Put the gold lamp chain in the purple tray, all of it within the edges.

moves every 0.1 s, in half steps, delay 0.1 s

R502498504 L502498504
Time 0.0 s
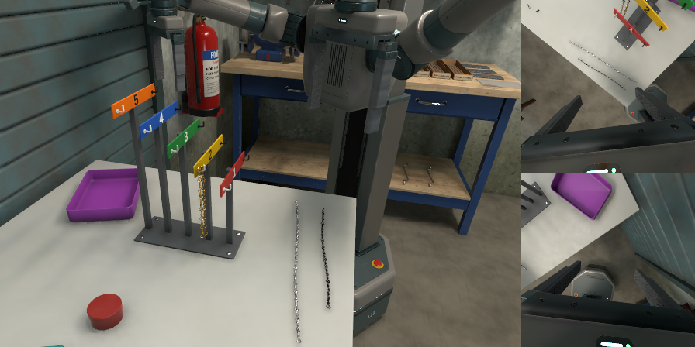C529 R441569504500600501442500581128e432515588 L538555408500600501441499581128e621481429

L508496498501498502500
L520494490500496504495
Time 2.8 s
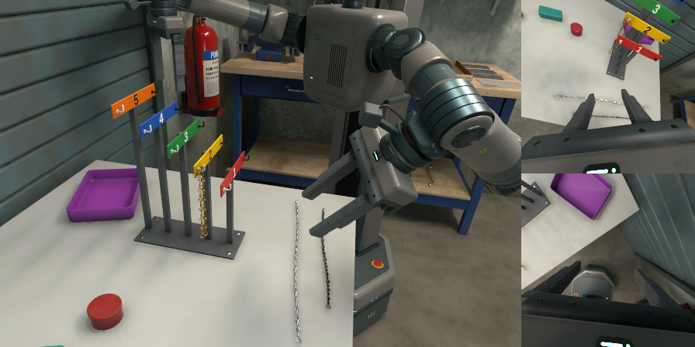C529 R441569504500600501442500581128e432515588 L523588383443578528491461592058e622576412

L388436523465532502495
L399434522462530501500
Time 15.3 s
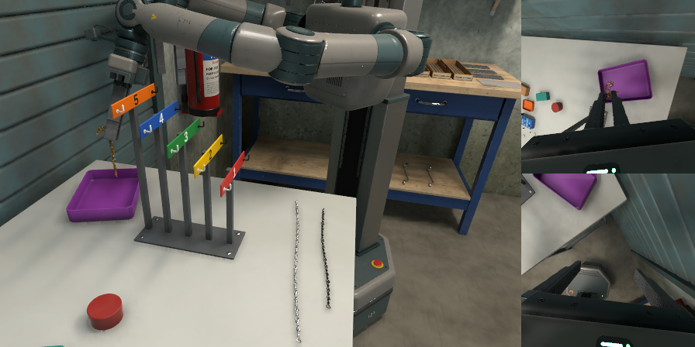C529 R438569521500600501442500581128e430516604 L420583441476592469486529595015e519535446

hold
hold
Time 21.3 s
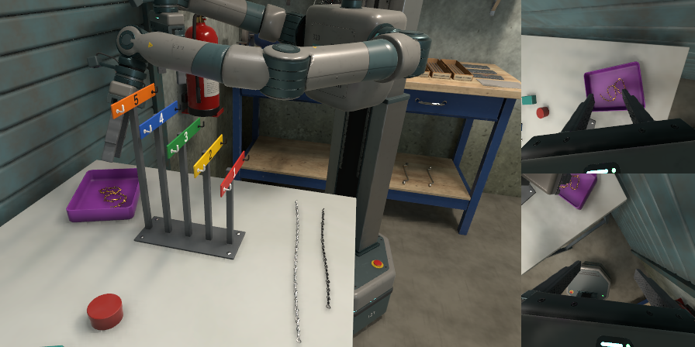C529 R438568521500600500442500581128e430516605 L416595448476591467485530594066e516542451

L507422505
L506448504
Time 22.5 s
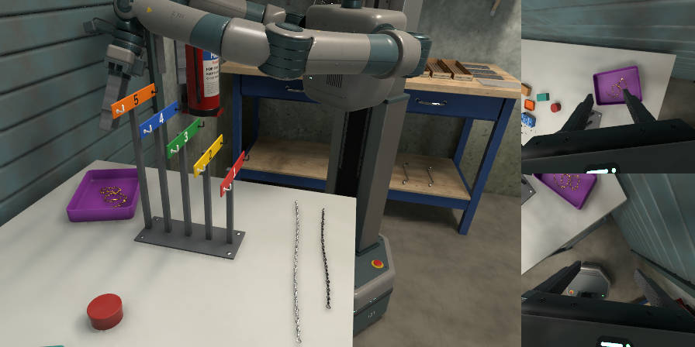C529 R438568521500600500442500581128e430516604 L417580450476591467485530594070e515534452

hold
hold
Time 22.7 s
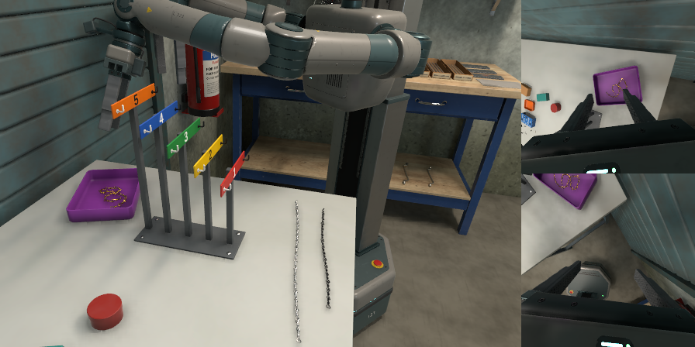C529 R438568521500600500442500581128e430516604 L417580450476591467485530594070e515534452

done
